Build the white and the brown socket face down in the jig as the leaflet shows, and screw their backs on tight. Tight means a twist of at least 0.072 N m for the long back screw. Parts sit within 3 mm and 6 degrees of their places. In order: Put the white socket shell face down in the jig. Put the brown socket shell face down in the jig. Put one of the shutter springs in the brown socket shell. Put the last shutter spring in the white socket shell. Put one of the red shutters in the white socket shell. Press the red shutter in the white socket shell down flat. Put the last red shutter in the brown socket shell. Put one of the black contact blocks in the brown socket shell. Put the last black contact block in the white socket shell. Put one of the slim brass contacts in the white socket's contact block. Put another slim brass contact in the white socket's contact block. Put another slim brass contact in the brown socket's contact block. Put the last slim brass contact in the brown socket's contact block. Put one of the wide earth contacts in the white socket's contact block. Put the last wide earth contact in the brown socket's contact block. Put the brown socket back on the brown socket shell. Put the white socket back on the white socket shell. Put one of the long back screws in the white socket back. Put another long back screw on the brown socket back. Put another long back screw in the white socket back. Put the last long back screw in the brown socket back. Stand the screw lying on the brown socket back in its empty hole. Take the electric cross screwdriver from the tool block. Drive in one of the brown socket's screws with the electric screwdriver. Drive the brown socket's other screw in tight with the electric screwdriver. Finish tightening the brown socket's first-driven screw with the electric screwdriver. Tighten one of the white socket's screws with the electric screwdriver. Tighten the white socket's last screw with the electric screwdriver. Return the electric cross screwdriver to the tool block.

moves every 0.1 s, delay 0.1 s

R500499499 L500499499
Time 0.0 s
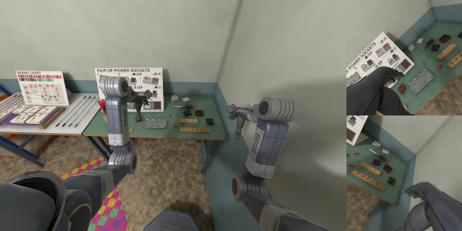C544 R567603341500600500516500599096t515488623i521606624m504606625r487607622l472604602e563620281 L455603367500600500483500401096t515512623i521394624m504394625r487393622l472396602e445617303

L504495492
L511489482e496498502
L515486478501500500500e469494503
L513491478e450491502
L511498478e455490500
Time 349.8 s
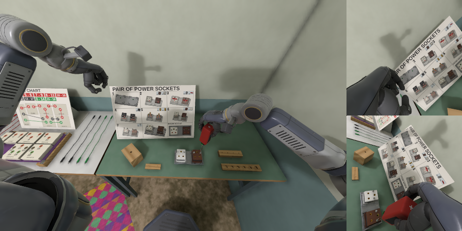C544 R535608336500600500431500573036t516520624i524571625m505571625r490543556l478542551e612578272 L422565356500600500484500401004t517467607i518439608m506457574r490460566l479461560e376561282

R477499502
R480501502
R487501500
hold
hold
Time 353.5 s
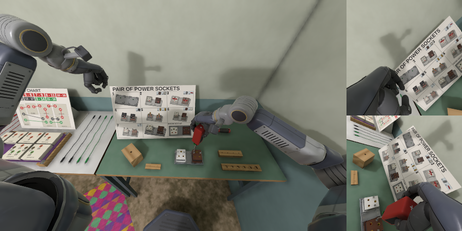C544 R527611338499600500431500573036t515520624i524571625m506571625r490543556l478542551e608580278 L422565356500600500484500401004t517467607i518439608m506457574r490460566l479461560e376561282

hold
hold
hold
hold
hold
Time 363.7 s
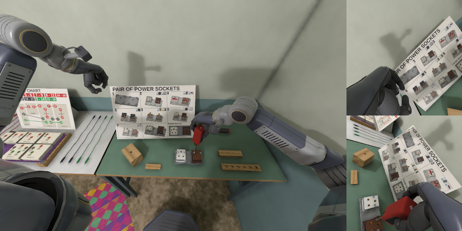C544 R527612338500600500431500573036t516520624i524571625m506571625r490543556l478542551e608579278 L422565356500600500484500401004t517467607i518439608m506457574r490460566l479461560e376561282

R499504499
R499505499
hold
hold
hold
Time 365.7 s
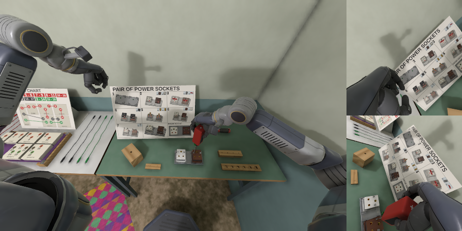C544 R527612338500600500431500573036t515520624i524570625m506571625r490543556l478542551e608580278 L422565356500600500484500401004t517467607i518439608m506457574r490460566l479461560e376561282

Rt505533490i497484496m500484494
hold
R499505499
hold
hold
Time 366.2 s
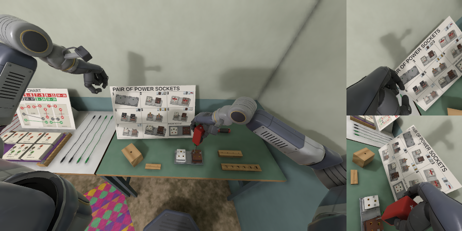C544 R527612339500600500431500573036t516520624i522571625m507571625r490543556l478542551e608580278 L422565356500600500484500401004t517467607i518439608m506457574r490460566l479461560e376561282

hold
hold
hold
hold
Rt502533490
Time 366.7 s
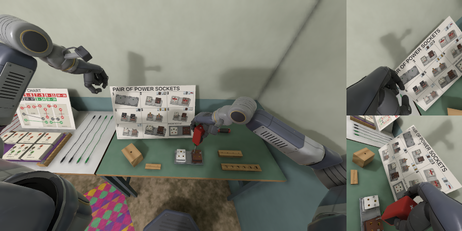C544 R527612339500600500431500573036t517520624i522571625m507571625r490543556l478542551e608580278 L422565356500600500484500401004t517467607i518439608m506457574r490460566l479461560e376561282

hold
R499504498
hold
hold
hold
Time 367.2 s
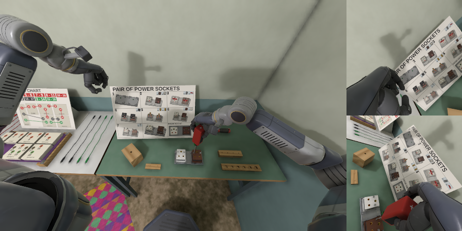C544 R527612338500600500431500573036t516520624i522571625m507571625r490543556l478542551e608580278 L422565356500600500484500401004t517467607i518439608m506457574r490460566l479461560e376561282

hold
hold
hold
hold
hold
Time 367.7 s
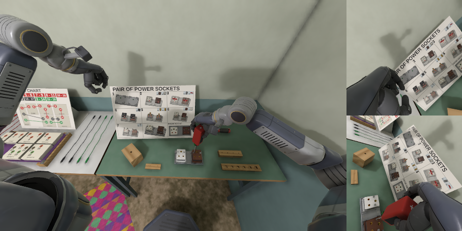C544 R527612338500600500431500573036t516520624i522571625m507571625r490543556l478542551e608580278 L422565356500600500484500401004t517467607i518439608m506457574r490460566l479461560e376561282

hold
Rt501533490i499483496
hold
hold
hold
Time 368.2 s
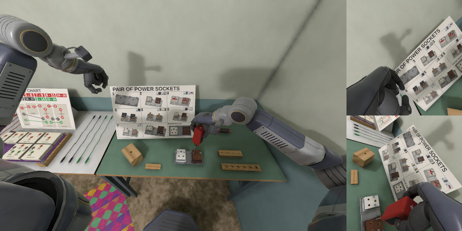C544 R527612338500600500431500573036t515520624i523571625m507571625r490543556l478542551e608580278 L422565356500600500484500401004t517467607i518439608m506457574r490460566l479461560e376561282

hold
hold
hold
hold
hold
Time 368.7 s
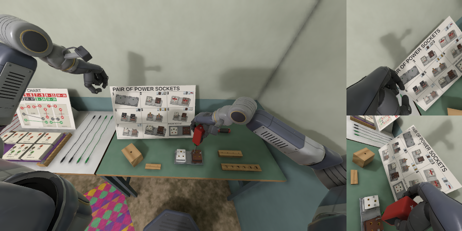C544 R527612338500600500431500573036t515520624i523571625m507571625r490543556l478542551e608580278 L422565356500600500484500401004t517467607i518439608m506457574r490460566l479461560e376561282

hold
hold
hold
hold
hold
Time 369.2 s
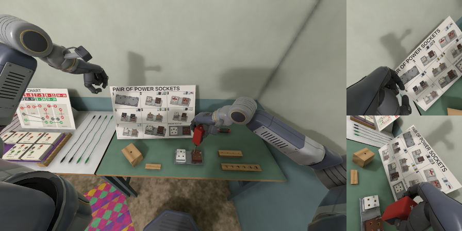C544 R527612338500600500431500573036t515520624i523571625m507571625r490543556l478542551e608580278 L422565356500600500484500401004t517467607i518439608m506457574r490460566l479461560e376561282

hold
Rt504533490
hold
hold
hold
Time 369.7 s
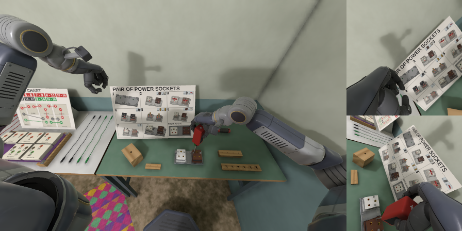C544 R527612338500600500431500573036t515520624i523571625m507571625r490543556l478542551e608580278 L422565356500600500484500401004t517467607i518439608m506457574r490460566l479461560e376561282

hold
hold
hold
hold
hold
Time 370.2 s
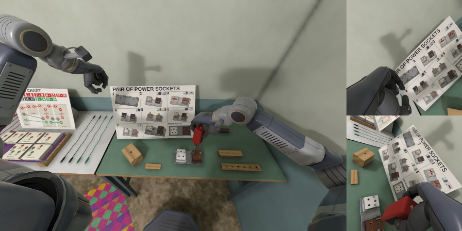C544 R527612338500600500431500573036t515520624i523571625m507571625r490543556l478542551e608580278 L422565356500600500484500401004t517467607i518439608m506457574r490460566l479461560e376561282

hold
hold
hold
hold
hold
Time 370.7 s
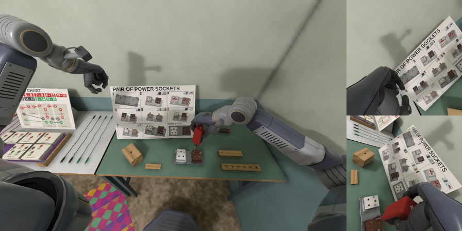C544 R527612338500600500431500573036t515520624i523571625m507571625r490543556l478542551e608580278 L422565356500600500484500401004t517467607i518439608m506457574r490460566l479461560e376561282

hold
hold
hold
hold
R499497498
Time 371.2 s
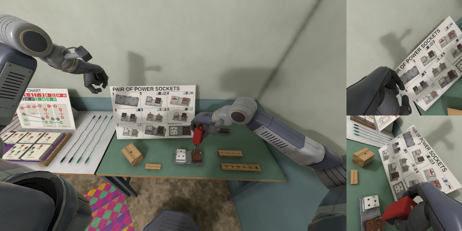C544 R527612338500600500431500573036t515520624i523571625m507571625r490543556l478542551e608580278 L422565356500600500484500401004t517467607i518439608m506457574r490460566l479461560e376561282

R499490498
R498485499
R498483498
R498489498
hold
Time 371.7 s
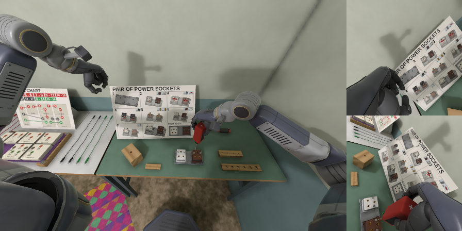C544 R527607338500600500431500573036t516520624i523571626m507571625r490543556l478542551e608577278 L422565356500600500484500401004t517467607i518439608m506457574r490460566l479461560e376561282

hold
hold
R498498499 L508511499502502499500
L520523499504504499500
L529532499506505498500
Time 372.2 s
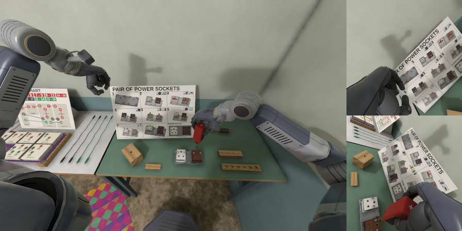C544 R527607338500600500431500573036t516520624i523571626m507571625r490543556l478542551e608577279 L425569356501600502482502402004t517467607i518439608m506457574r490460566l479461560e376563282

L533537500507506498500
L535540500508507498500e506534501
Re501497500 L536541499509507497500e508535499
L535540498509507497500e510537498
L534540499509507497500e513538498
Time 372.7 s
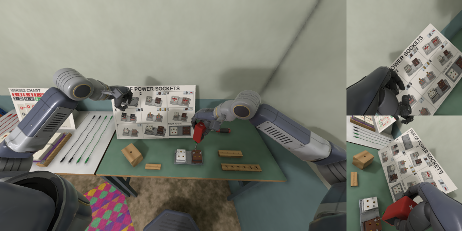C544 R527606338500600500431500573036t516520624i523571626m507571625r490543556l478542551e608576279 L445589357505599516470517406004t517467607i518439608m506457574r490460566l479461560e379580282

L534541499508507497500e515537497
L534541499507506497500e517536496
L534541500506506497500
L534541500506506497500
L533542499506505497500
